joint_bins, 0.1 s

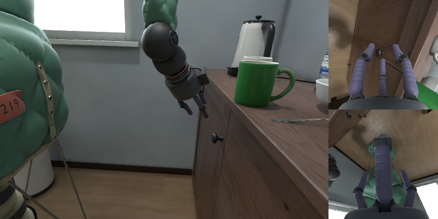R joints 1 -5 18 113 -25 56 13, 396 -254 1044, 0 0 -100, 0 -100 0, 102. L joints -2 49 25 105 58 -55 -99, 528 207 745, 48 45 -76, 42 64 64, 49. Torso joints 208. Camera 444 -308 931, -4 94 -35, 100 5 3

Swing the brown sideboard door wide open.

128 128 128 128 128 128 128 255 121 144 126 114 138 115 120 122 128
